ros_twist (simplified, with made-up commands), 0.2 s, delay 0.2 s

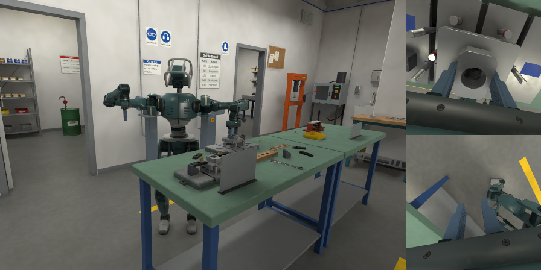R 318 -361 223, 0 0 -100, -97 -24 0, 26. L 304 408 104, -1 0 -100, 62 -79 -1, 52. Base. Camera 1966 80 502, -97 6 -23, 6 100 3

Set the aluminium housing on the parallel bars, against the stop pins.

right_twist: {linear: {x: 0.000, y: 0.000, z: 0.000}, angular: {x: 0.00, y: 0.00, z: 0.00}}
right_gripper: {position: 0.026}
left_twist: {linear: {x: 0.003, y: 0.008, z: -0.020}, angular: {x: 0.00, y: 0.00, z: 0.00}}
left_gripper: {position: 0.042}
cmd_vel: {linear: {x: 0.000, y: 0.000}, angular: {z: 0.00}}
